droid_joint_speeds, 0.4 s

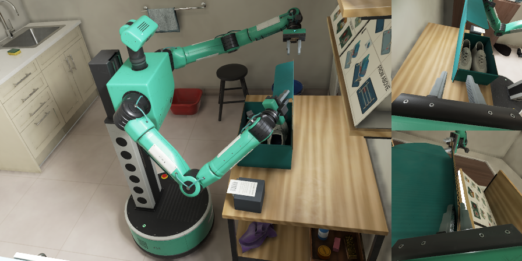R joints 47 21 -15 92 -81 50 -154, 729 -123 374, 44 88 18, -40 1 92, 12. L joints 87 37 -53 43 -62 101 -72, 754 325 345, 1 -82 -57, -100 -1 -1, 40. Torso joints 583. Base. Camera 728 -1290 1116, -26 75 -61, 96 23 -13

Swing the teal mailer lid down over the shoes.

[0.00, 0.00, 0.00, 0.00, 0.00, 0.00, 0.02, 0.95, 0.00, 0.00, 0.00, 0.01, 0.00, 0.00, 0.00, 0.63, 0.000, 0.000, 0.000, 0.000]
